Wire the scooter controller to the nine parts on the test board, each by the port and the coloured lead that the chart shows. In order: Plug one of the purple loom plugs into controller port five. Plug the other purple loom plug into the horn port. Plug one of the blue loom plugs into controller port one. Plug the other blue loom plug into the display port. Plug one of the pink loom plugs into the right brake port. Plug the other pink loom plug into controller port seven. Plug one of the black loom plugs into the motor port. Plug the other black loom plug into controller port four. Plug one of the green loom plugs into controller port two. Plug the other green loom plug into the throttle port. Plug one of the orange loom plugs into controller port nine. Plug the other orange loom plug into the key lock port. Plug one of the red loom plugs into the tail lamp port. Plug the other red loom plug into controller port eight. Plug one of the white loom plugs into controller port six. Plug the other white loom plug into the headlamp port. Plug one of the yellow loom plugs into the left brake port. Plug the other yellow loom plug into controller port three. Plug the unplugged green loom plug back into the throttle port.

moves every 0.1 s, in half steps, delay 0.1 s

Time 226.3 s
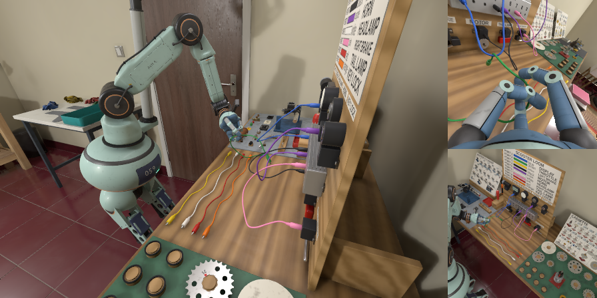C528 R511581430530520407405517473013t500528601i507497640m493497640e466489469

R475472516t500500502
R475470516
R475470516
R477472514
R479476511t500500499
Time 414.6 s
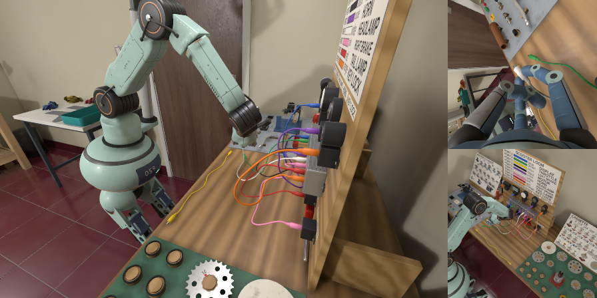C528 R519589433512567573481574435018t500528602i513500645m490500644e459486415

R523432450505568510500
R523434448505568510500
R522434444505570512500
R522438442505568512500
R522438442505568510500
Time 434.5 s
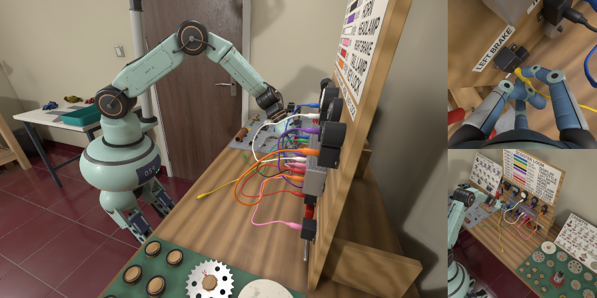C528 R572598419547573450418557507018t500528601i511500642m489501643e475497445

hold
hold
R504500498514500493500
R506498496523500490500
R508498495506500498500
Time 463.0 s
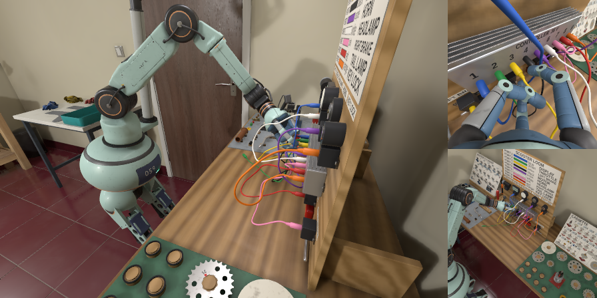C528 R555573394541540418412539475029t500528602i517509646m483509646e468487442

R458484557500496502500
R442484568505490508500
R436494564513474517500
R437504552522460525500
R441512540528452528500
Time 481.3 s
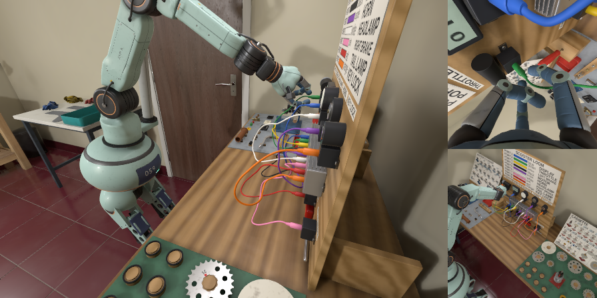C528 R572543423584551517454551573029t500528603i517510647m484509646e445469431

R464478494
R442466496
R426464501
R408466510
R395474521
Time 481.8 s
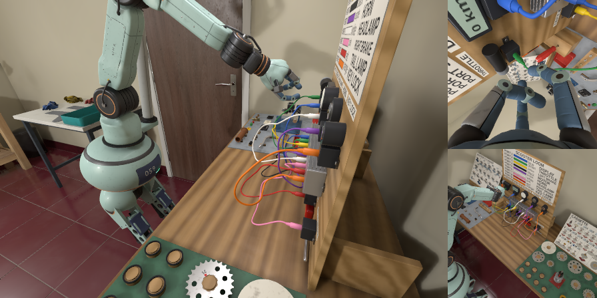C528 R560537422584551517455551573029t500528603i517510646m484509646e434462433

R385482526
R381486526
R388490528
R396492529
R410494528
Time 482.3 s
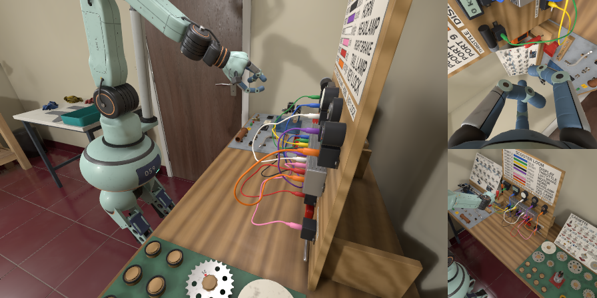C528 R530532429585551517455551573029t500528603i517510646m484509646e407454441

R430496525
R461500515
R488502505
hold
hold
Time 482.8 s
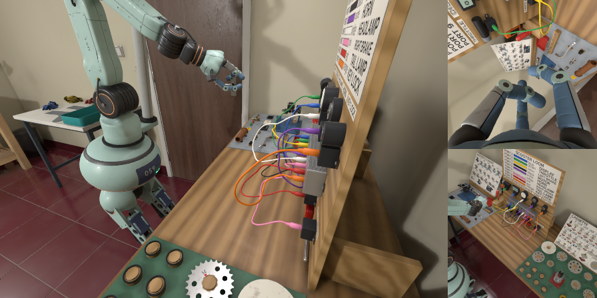C528 R514531434584551517455551573029t500528603i517510646m484509646e391453446

Rt500488520m499501500
Rt500454540i510506500m489507500
Rt500434540i517510501m483510501
Rt500430524i525515501m476514501
Rt500448508i532519500m470517501
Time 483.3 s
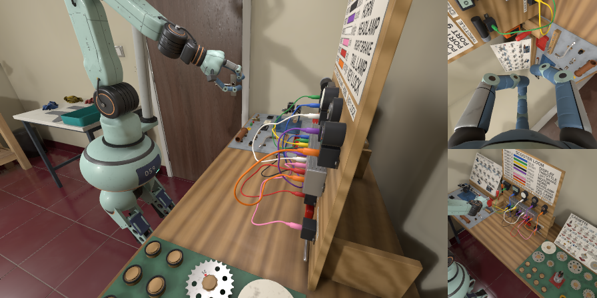C528 R515531434584551517454551573027t500491639i524514647m476514647e392453446

Rt500456501i537522499m462522499
Rt500466500i530517499m469518499
Rt500479499
Rt500493500i508504499m492505499
Rt500497499
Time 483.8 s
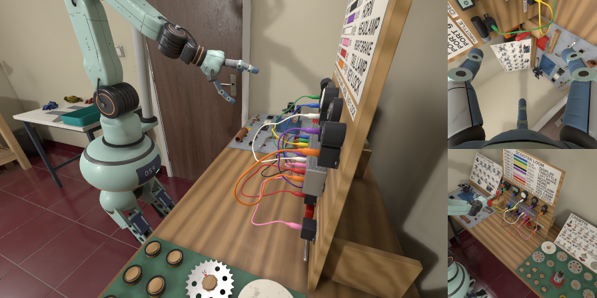C528 R515531434584551517454551573142t500420647i569540647m431540647e392453446

hold
hold
Rt500500499
Rt500501500
hold
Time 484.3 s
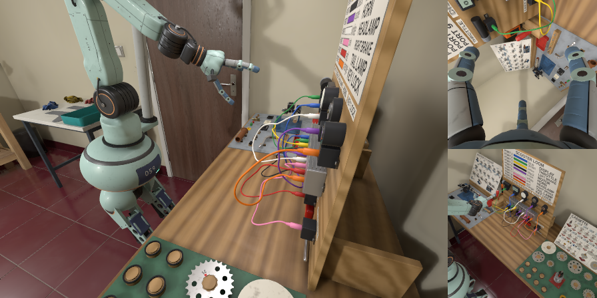C528 R515531434584551517454551573142t500418646i571541647m429541647e392453446

hold
hold
hold
hold
hold
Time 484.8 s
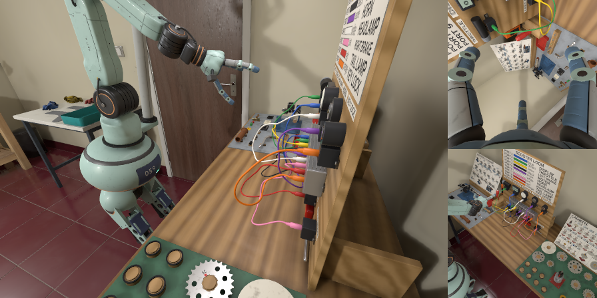C528 R515531434584551517454551573142t500418646i571541647m429541647e392453446

done
